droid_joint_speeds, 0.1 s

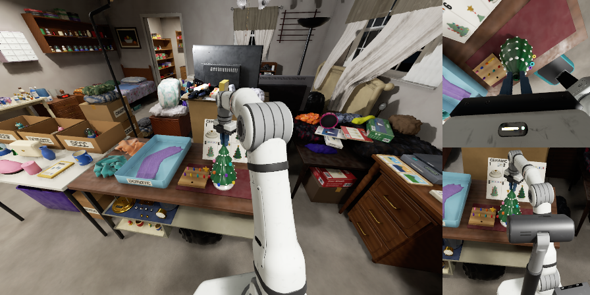R joints -3 28 76 0 77 53, 646 30 298, -1 0 -100, -76 -65 1, 15. Torso joints 426. Camera 12 138 715, 81 -12 -57, -14 -99 0

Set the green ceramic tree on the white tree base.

[0.03, 0.00, 0.07, 0.00, -0.07, -0.03, 1.00, 0.000]
